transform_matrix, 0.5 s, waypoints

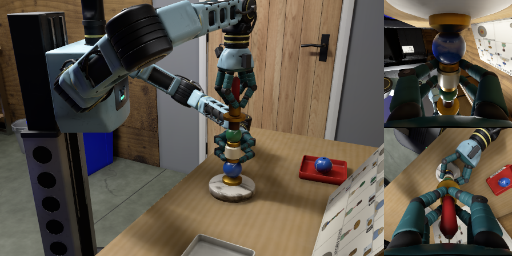R 438 -179 258, 0 0 -100, 89 46 0, 0, tips 19 -8 131, 19 8 130, -19 11 131, -19 -9 130. L 438 -175 115, -21 -98 0, 98 -21 0, 29, tips 19 25 130, 19 -21 129, -19 -25 130, -19 27 131. Base. Camera 339 -1013 495, -1 94 -35, 100 1 -1
right matrix: -0.455 0.890 0.003 0.438 0.890 0.455 -0.001 -0.179 -0.003 0.002 -1.000 0.258; gripper: 0.000; thumb: 0.019 -0.008 0.131; index: 0.019 0.008 0.130; middle: -0.019 0.011 0.131; ring: -0.019 -0.009 0.130
left matrix: 0.000 0.977 -0.214 0.438 -0.005 -0.214 -0.977 -0.175 -1.000 0.001 0.005 0.115; gripper: 0.029; thumb: 0.019 0.025 0.130; index: 0.019 -0.021 0.129; middle: -0.019 -0.025 0.130; ring: -0.019 0.027 0.131
base: 0.000 0.000 0.000

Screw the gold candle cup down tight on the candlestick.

right matrix: 0.206 0.979 -0.001 0.438 0.979 -0.206 -0.003 -0.181 -0.003 0.000 -1.000 0.258; thumb: 0.018 -0.007 0.129; index: 0.019 0.005 0.129; middle: -0.019 0.005 0.129; ring: -0.019 -0.005 0.129
left matrix: -0.001 0.977 -0.212 0.439 -0.001 -0.212 -0.977 -0.175 -1.000 -0.001 0.001 0.113; gripper: 0.014; thumb: 0.019 0.016 0.127; index: 0.019 -0.006 0.124; middle: -0.019 -0.003 0.122; ring: -0.019 0.004 0.124
